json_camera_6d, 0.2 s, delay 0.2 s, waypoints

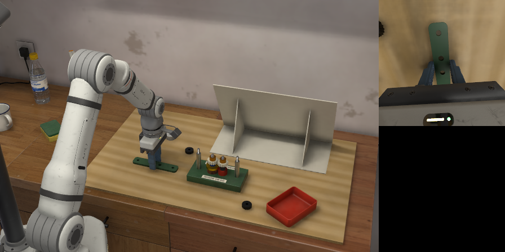R -115 123 1731, 2 83 55, -36 52 -77, 32. Base. Camera 1077, -2 -83 -55
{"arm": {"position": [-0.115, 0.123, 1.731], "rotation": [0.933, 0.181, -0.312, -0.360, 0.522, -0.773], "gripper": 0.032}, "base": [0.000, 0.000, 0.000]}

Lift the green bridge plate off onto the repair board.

{"arm": {"position": [-0.115, 0.123, 1.731], "rotation": [0.934, 0.181, -0.309, -0.357, 0.522, -0.774], "gripper": 0.041}, "base": [0.000, 0.000, -0.001]}
